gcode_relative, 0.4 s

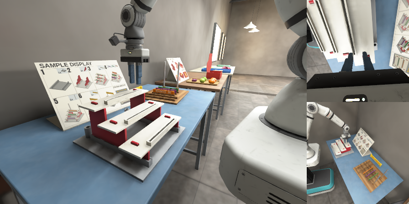R 548 115 999, 0 0 -100, 99 17 0, 25. Base. Camera 93 450 1100, 68 -66 -32, -69 -72 1

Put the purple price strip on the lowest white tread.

G91 G1 X0.1 Y-1.5 Z0.1
M100 (base) 27.1 2.2 -11.5
